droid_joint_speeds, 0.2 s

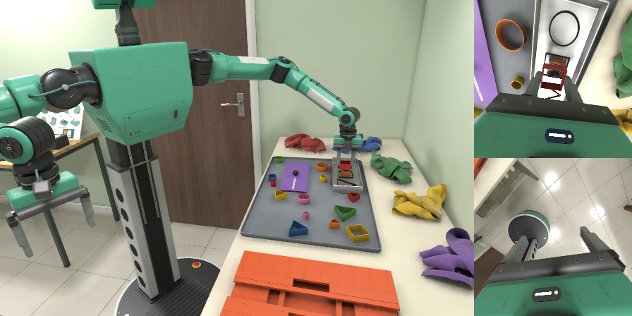R joints 14 86 -18 132 -96 89 -137, 382 -409 281, 0 0 -100, 0 -100 0, 110. L joints 66 74 -97 70 95 -60 -66, 508 671 73, 0 -1 -100, 88 48 -1, 47. Torso joints 763. Base. Camera 1008 -503 640, -65 65 -39, 73 69 -7

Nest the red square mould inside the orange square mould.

[0.00, 0.00, 0.00, 0.00, 0.00, 0.00, 0.00, 0.00, -0.04, -0.01, 0.02, -0.08, 0.03, 0.06, -0.14, 0.60, 0.000, 0.000, 0.000, 0.00]
